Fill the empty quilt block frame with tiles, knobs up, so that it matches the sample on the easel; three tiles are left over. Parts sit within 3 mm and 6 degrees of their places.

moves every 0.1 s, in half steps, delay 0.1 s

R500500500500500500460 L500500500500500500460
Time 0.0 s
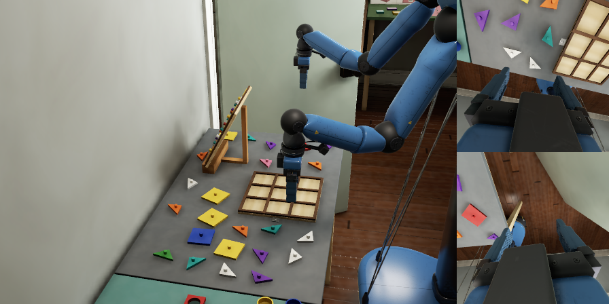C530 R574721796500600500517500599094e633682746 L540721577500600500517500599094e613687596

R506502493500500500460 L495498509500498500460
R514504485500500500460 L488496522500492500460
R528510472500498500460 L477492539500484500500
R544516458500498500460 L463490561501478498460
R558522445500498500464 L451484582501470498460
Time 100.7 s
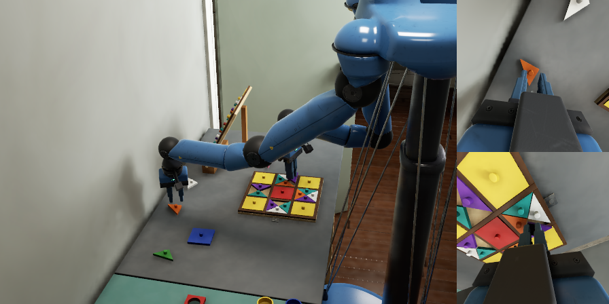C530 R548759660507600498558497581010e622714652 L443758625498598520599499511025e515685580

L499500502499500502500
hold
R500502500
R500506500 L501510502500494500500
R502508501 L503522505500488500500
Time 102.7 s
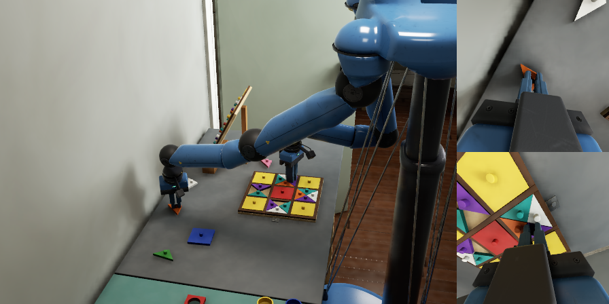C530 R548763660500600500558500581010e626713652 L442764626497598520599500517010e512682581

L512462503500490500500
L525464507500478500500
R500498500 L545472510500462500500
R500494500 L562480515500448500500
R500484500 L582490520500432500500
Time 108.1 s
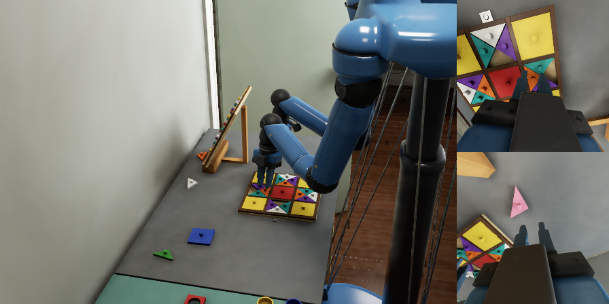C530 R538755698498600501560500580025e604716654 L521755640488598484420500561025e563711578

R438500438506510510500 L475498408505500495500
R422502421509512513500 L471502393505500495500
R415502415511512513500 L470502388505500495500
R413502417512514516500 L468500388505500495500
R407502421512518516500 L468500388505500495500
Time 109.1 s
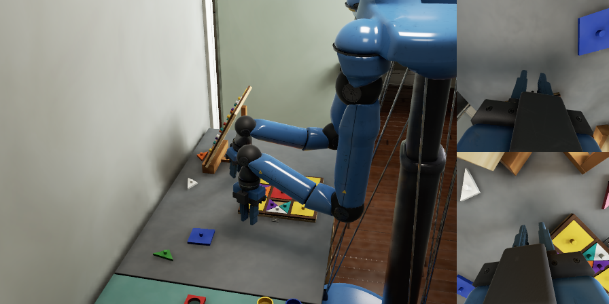C530 R493756662483596524581500559025e581713653 L505754583498600497421500561025e576716550

R379504495494510498500 L483502446502500499500
R381502510493502496500 L488500466
R401500523491494495500 L494498482
R422500529492488498500
R445500527494486498500
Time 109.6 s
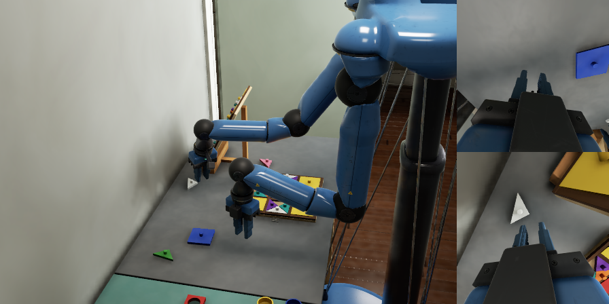C530 R461758661488597520585499553025e548698652 L501754569500600500420500561025e577716550

R466498520496490499500
R482498512
R495498505499498502500 L500500500
hold
hold
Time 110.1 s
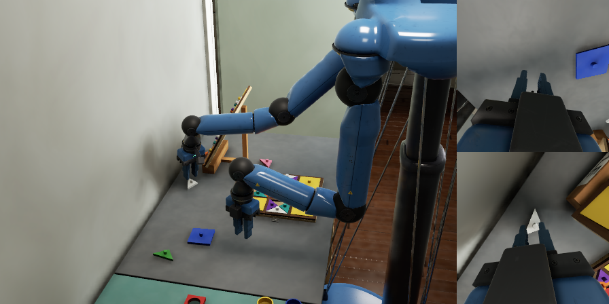C530 R452758665488598516581500559025e539690655 L501754569500600500421500561025e576716550

R501510504
R502522509
R502524509
R501522504
R499518502
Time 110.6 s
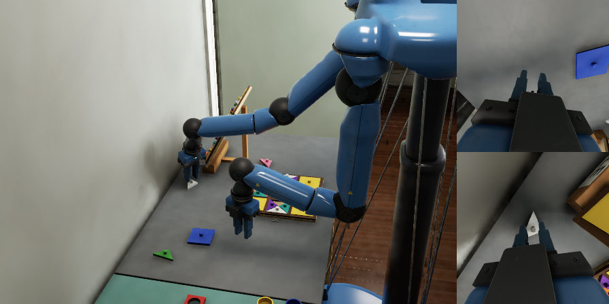C530 R453762667488598516581500559025e539689656 L501754569500600500421500561025e576716550

R500512500500500500475
hold
hold
hold
hold
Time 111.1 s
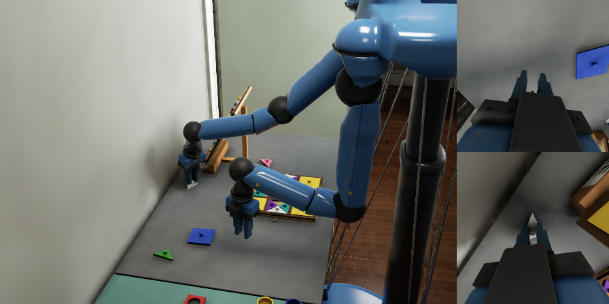C530 R453765667488598516581500559012e538688656 L501754569499600500420500561025e576716550

hold
R500498500
R500484500
R502468501
R513464497500502500500
R527466491502504501500
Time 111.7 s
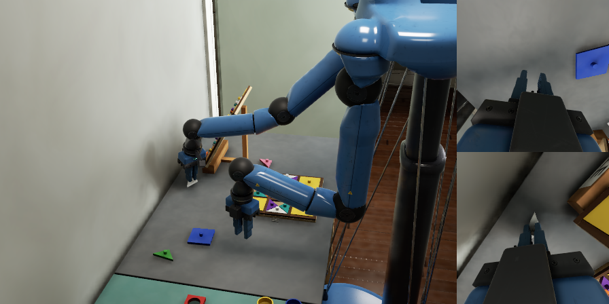C530 R453761667487598516581501559010e539690656 L501754569500600500420500561025e576716550

R548470484502508501500
R568478479501510498500
R586490471502514499500
R602498467502516501500
R609500465502516501500
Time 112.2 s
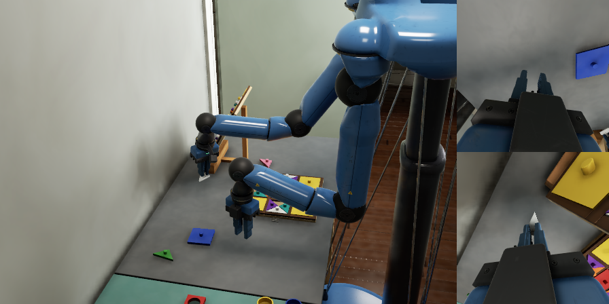C530 R468754662488598519585500552010e555702653 L501754569500600500420500561025e576716550

R608500467502518499500
R609502465502518499500
R606502466502516501500
R593502471500514500500
R575504474501512498500
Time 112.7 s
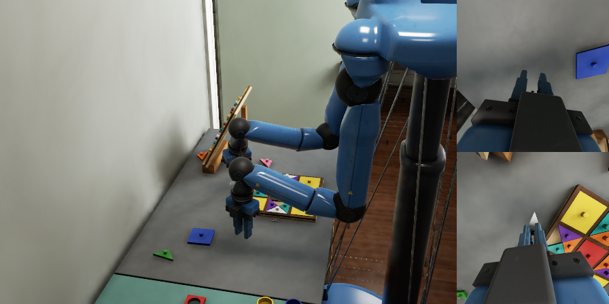C530 R498754652490597522592501538010e581713651 L501754569500600500420500561025e576716550

R553510481499508502500
R532516488498504506500
R516520494498502506500
R505520497498500506500
R500512500
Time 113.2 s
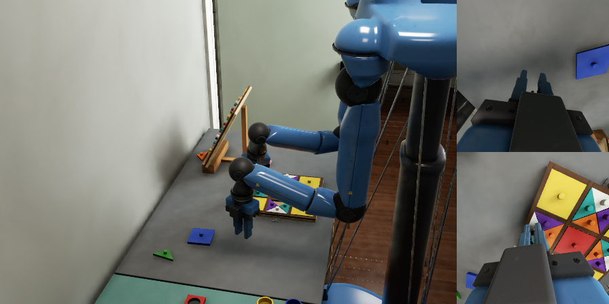C530 R511757648489597522595504532010e594716652 L501754569500600500420500561025e576716550

hold
hold
R500504500500496500500
R500510500500494500500
R500510500500496500500
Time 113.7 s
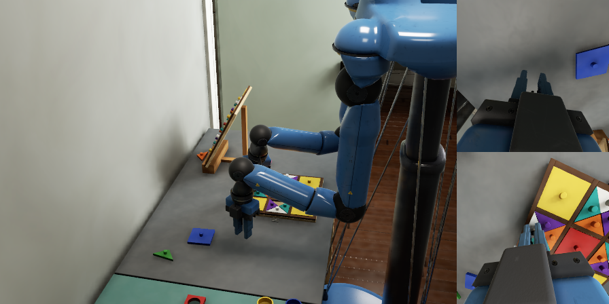C530 R511759648487597521594505533010e595716653 L501754569500600500420500561025e576716550

R500506500
R504504499
R507502498
R507502498499500496500
R502500501498500493500
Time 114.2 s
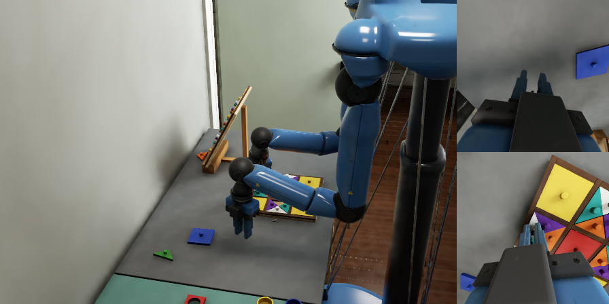C530 R511761648486597521593505535010e597716653 L501754569500600500420500561025e576716550

R498502501496500491500
R498504501498500491500
R498506501
R496508501
hold
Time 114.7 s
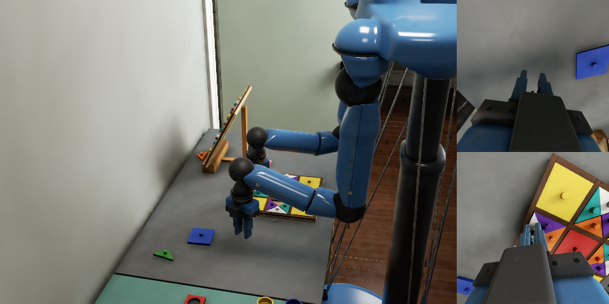C530 R511762648493598519594500535010e593716652 L501754569500600500420500561025e576716550

hold
hold
R500502500500500500515 L497498512503498497500
R500500500500500500508 L496494524505496495535
L492492537508492494500
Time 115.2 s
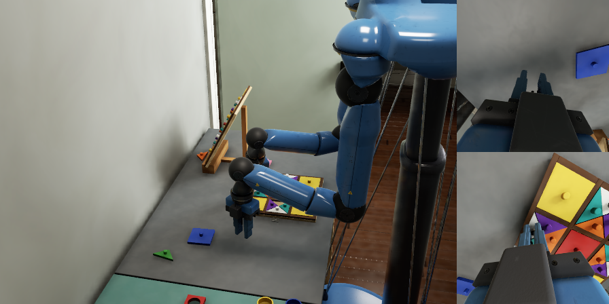C530 R511762648493598520594500535010e593716652 L501754570500600501420500560025e576716550

L490490547513490491500
R500498500 L488488561517488490500
R500494500 L485484573520484489500
R500484500 L484482583522482487500
R501474502500500500507 L482480592524480486500
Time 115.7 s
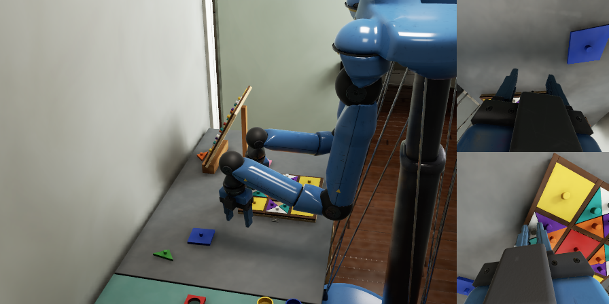C530 R511762648493598520594500535018e593716652 L498751585508599514414500551060e566716553

R507468512498500499500 L479478596526480486500
R516468525 L479478596528480489500
R529478545496500499500 L479478596530480489500
R541492563495500497500 L478476598529480491500
R555500581493500496500 L476474597529480493500
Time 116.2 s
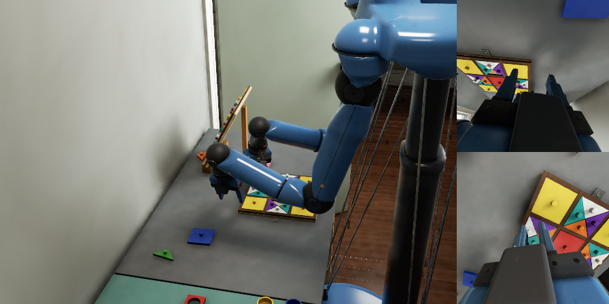C530 R514754654493598518594501535025e596716653 L492746611515591540406500534060e555713559

R564500596493500496500 L476476597531480494500
R566500600493500496500 L474476597533488501500
R566500600493500496500 L475476595532498511500
R566502600493500496500 L473476592533502517500
R566502600493500496500 L473474592532500519500
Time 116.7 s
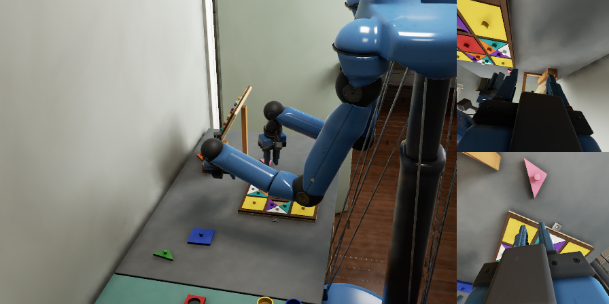C530 R531754680496599509594500535025e608716653 L486739638510575565403494522060e549711564

R566500602493500496500 L475476586529500522500
R564500600495500497500 L476480574527502524500
R555500587495500497500 L482482561522504525500
R547500571497500497500 L484486552518504527500
R534498552499500498500 L488490538511506528500
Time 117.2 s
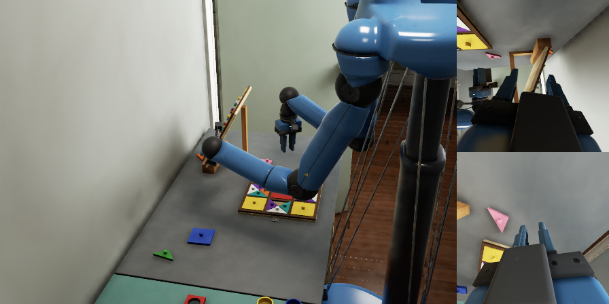C530 R549755706499600501593501536025e606716652 L479733661499557582407470520060e547709569

R520500532499500498500 L491492525508508525500
R510500517 L494494513504506516500
hold
hold
hold
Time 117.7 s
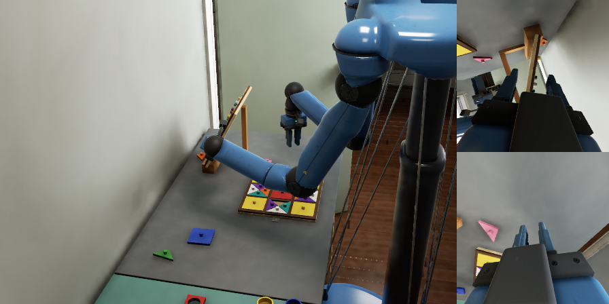C530 R554755714499600500593501536025e603716655 L477731667494551586415453522060e546708571

hold
hold
hold
L501500498
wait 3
L497510520500502500500
L495520540
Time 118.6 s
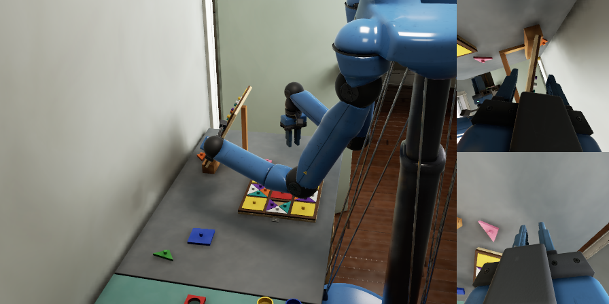C530 R554755714500600500593500536025e603716655 L477731667494551586414453522060e546708571

L496524547
L498526547
L499524543
L498520537
L499516529
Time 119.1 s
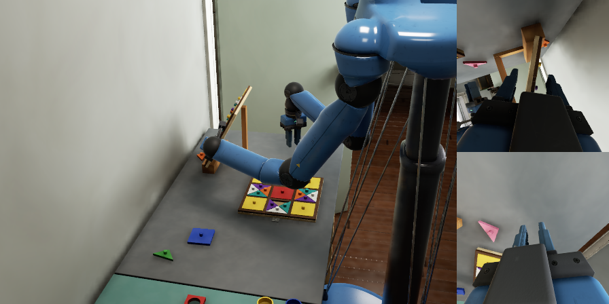C530 R554755714500600500593500536025e603716655 L476738679495551586415453523060e541704578

L499510520
L500506508
hold
hold
L500498500500500500460
L500500500500500500460
